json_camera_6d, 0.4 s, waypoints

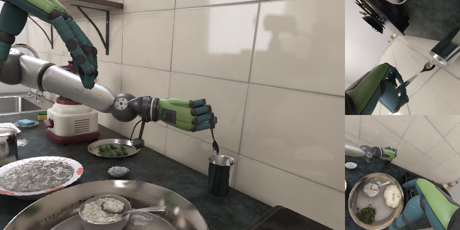R -179 -52 362, -7 97 23, 93 -2 37, 96, tips 15 -12 123, 21 106 124, 4 106 125, -13 107 122, -28 104 102. L 102 -2 671, 87 -18 46, -49 -37 79, 2, tips 18 -33 107, 19 -58 108, 6 -44 68, -9 -41 61, -21 -40 55. Camera 374, 7 -97 -23
{"right": {"position": [-0.179, -0.052, 0.362], "rotation": [-0.360, -0.242, 0.901, 0.930, -0.019, 0.366], "gripper": 0.096, "thumb": [0.015, -0.012, 0.123], "index": [0.021, 0.106, 0.124], "middle": [0.004, 0.106, 0.125], "ring": [-0.013, 0.107, 0.122], "little": [-0.028, 0.104, 0.102]}, "left": {"position": [0.102, -0.002, 0.671], "rotation": [-0.025, 0.913, 0.408, -0.490, -0.367, 0.790], "gripper": 0.002, "thumb": [0.018, -0.033, 0.107], "index": [0.019, -0.058, 0.108], "middle": [0.006, -0.044, 0.068], "ring": [-0.009, -0.041, 0.061], "little": [-0.021, -0.040, 0.055]}}

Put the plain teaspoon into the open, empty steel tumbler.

{"right": {"position": [-0.179, -0.052, 0.362], "rotation": [-0.360, -0.243, 0.901, 0.930, -0.019, 0.366], "gripper": 0.096, "thumb": [0.015, -0.012, 0.123], "index": [0.021, 0.106, 0.124], "middle": [0.004, 0.106, 0.125], "ring": [-0.013, 0.107, 0.122], "little": [-0.028, 0.104, 0.102]}, "left": {"position": [0.105, 0.003, 0.672], "rotation": [-0.052, 0.913, 0.405, -0.485, -0.377, 0.789], "gripper": 0.000, "thumb": [0.018, -0.037, 0.105], "index": [0.019, -0.053, 0.106], "middle": [0.006, -0.044, 0.068], "ring": [-0.010, -0.041, 0.061], "little": [-0.021, -0.040, 0.055]}}
